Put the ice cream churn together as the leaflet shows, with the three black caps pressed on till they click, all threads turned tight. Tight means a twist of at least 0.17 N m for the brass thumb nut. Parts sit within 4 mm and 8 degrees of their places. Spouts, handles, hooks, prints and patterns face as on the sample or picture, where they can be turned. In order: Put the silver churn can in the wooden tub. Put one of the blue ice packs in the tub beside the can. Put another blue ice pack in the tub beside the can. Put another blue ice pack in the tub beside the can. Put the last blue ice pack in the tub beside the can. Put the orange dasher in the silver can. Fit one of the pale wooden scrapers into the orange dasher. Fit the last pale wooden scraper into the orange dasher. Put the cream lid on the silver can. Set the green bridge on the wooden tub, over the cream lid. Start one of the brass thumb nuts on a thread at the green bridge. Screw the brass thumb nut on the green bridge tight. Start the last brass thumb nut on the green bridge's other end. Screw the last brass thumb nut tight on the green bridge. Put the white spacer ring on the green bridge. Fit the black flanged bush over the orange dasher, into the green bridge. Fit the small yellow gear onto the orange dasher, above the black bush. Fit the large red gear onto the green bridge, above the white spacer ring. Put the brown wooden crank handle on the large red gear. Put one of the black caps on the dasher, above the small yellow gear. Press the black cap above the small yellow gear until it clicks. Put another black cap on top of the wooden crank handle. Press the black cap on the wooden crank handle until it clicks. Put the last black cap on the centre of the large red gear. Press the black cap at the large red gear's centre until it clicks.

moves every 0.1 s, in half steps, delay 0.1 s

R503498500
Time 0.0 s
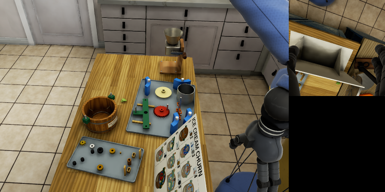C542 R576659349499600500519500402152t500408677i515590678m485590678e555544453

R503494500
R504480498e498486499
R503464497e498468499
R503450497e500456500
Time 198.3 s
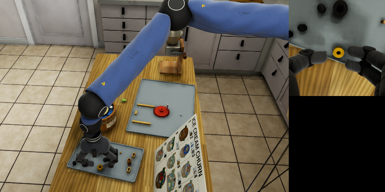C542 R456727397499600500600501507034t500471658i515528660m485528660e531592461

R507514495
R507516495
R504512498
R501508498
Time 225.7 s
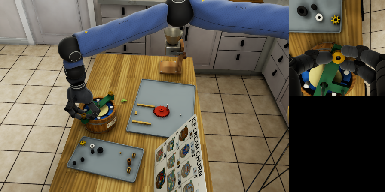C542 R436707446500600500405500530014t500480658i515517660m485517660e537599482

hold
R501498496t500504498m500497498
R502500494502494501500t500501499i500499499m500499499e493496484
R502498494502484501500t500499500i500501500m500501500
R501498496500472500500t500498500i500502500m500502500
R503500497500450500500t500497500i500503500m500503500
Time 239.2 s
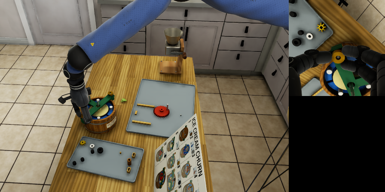C542 R436708445500600500456500590016t500479659i515518660m485518661e535570468

R501498496500610500500t500506497i500495498m500495497
R501498496501616498500
R500498497501616498500t500505498i500495499m500494498
R500498497500614500500t500505498
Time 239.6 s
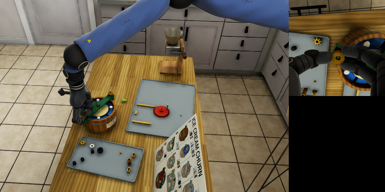C542 R435708445500600500531500595015t500480658i515517659m485518660e535578473

R501498498500614500500
R501498498500612500500t500505498
R501498498500610500500i500496498
R503498497500608500500e496540492
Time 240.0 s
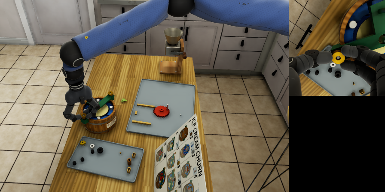C542 R435708446500600500591500541014t500481658i515517660m485518660e535587477

R503498497501608498500
R503500497500608500500
R504500498500606500500
R504498498498604499500
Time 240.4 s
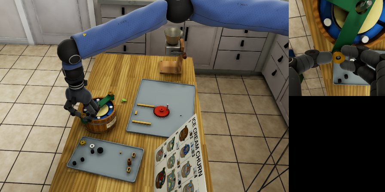C542 R435708446500600500593500464013t500481658i515517659m485517659e536594479

R503498497498606499500
R502498494500604500500
R503498497500496500500t500506498i500499500m500491497
hold
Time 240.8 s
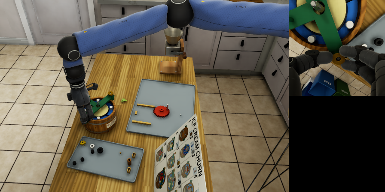C542 R436708447500600499543499410013t500481658i515513658m485520660e537601482

hold
hold
hold
R499496492502500501500e491498479
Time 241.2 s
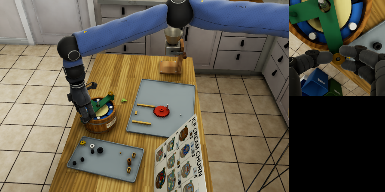C542 R435708447500600499560499420012t500481658i515513659m485519660e536599481

R498496490504502501500t500511494i500496498m500487493e492492472
R498496490503506500500t500517490i500491495m500482490e492490469
R498496490500508500500t500519488i500489494m500481489e491496477
R499496492500514500500m500480490e491492479
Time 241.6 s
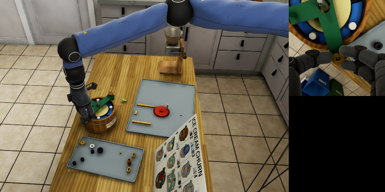C542 R435708447500600500558500419011t500481658i515513658m485518660e536597480

R499496492502520501500t500519489e493488481
R499494492502522501500e491486479
R499494492500522500500i500491496e492488478
R498496490501518498500
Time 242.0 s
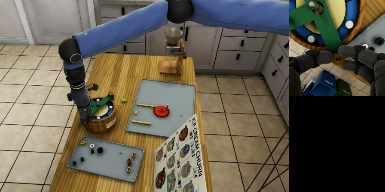C542 R436708447499600500547500412010t500482658i515511658m485518660e536594480

R499496492501512498500e491500474
R499494492500510500500
R501494493500508500500e496500483
R501496493500508500500e495500481
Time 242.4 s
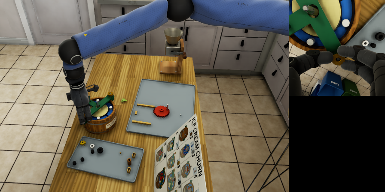C542 R435708446500600500538500407009t500482658i515510658m485518660e536592479

R501494493503510500500i500494497m500479489e491500477
R501494493503516500500
R502496494500520500500
R502496494500518500500
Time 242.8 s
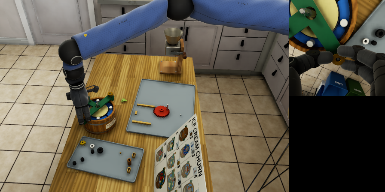C542 R435708446500600501531501405009t500482658i515509658m485519660e535591478

R502496494500514500500
R502496494501512498500
R502496494501510498500
R502496494502510501500i500496498m500478488
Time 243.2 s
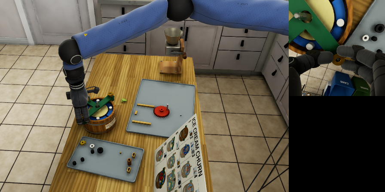C542 R435708446500600500521500402009t500482658i515509658m485519660e535592479

R504496495502510501500
R503496497500510500500
R503496497500510500500
R503496497500510500500
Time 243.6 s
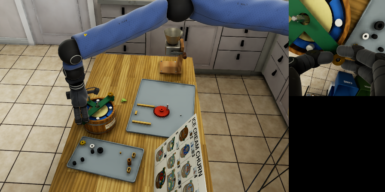C542 R435708446500600500515500401009t500482658i515509658m485519660e536592479

R504496495501510498500
R504496495501510498500e491500479
R503496497500500500500e495510488
Re497516487
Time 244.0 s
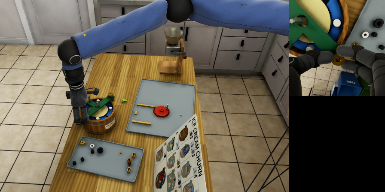C542 R435708446500600500510500400009t500482658i515508658m485519660e535592479

hold
hold
Rm500477486
Rt500516491i500497499m500480489
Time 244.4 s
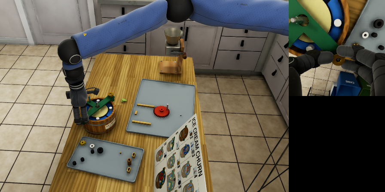C542 R435708446500600500512500401009t500483658i515509658m485519660e536593479

Rt500507496i500499499m500491496
Rt500499500i500501500m500500501
Rt500498500i500502500m500501500
Rt500497500i500503500m500502500
Rt500497499i500504499m500503499
Rt500491500i500516500m500508499
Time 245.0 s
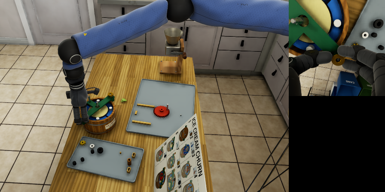C542 R435708446500600500512500401014t500479659i515510659m485522661e536593479

Rt500493500i500518501m500508499
Rt500496500i500517501m500506499
Ri500506501m500499500
R504496498i500500501
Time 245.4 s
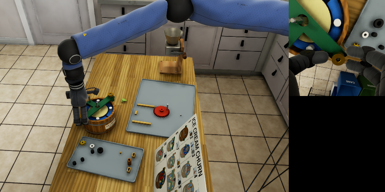C542 R435708446500600500511500401033t500473658i515528659m485529660e535593479

R504484498i500497501e493492489
R503470497500498500500m500498500e495476488
R491466482500488500500e488474461
R480472465500474500500
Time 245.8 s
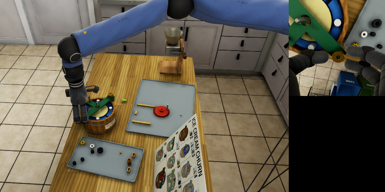C542 R435705446500600500513500401030t500473658i515526660m485526660e536589479

R477488449502450501500
R483504446502426501500
R494514448502414501500
R506520453502412501500
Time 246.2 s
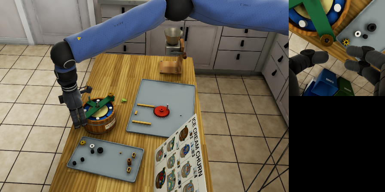C542 R430704436500600500552500415030t500473658i515526660m485526660e532586468

R519526459499410502500
R528530463499410502500
R532530472500412500500e498498496
R536532476500412500500e500504500
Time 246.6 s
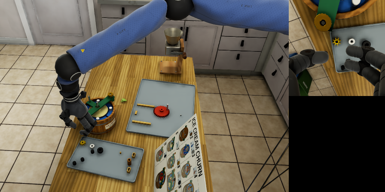C542 R434710428500600500593500464030t500473658i515526660m485526660e532583464

R537536481500412500500e501518511
R536538486499412502500e502528520
R532544490499414502500e501532511
R528552495500418500500e498542506
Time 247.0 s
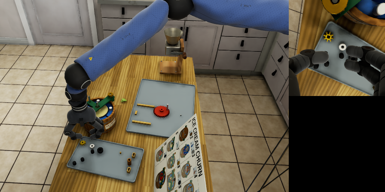C542 R441718425500600499596500528030t500473658i515526660m485526660e532584467

R522554495500442500500e497552503
R509538495500472500500
R505524497500490500500
R503508497
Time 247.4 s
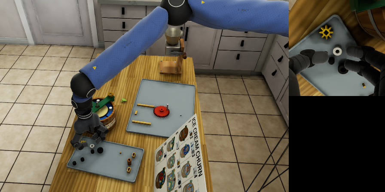C542 R444728424500600500580500559030t500473658i515526660m485526660e532591469

hold
hold
Rt500501501i500499500m500499500
R503500497t500501500
R503506497
